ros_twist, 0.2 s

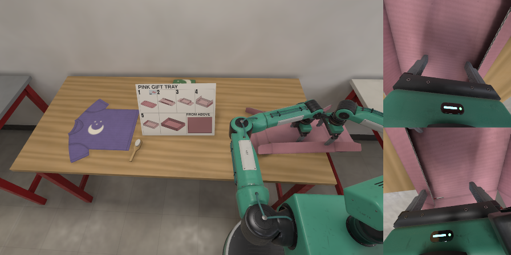R 576 -211 839, 3 0 -100, 100 6 3, 110. L 594 -78 815, 0 0 -100, -100 -6 0, 95. Base. Camera -63 437 1777, 58 6 -81, 5 -100 -4

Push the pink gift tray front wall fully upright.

right_twist: {linear: {x: 0.007, y: 0.000, z: -0.021}, angular: {x: 0.00, y: 0.00, z: 0.00}}
right_gripper: {position: 0.110}
left_twist: {linear: {x: -0.001, y: 0.000, z: -0.003}, angular: {x: 0.00, y: 0.00, z: 0.00}}
left_gripper: {position: 0.096}
cmd_vel: {linear: {x: 0.000, y: 0.000}, angular: {z: 0.00}}
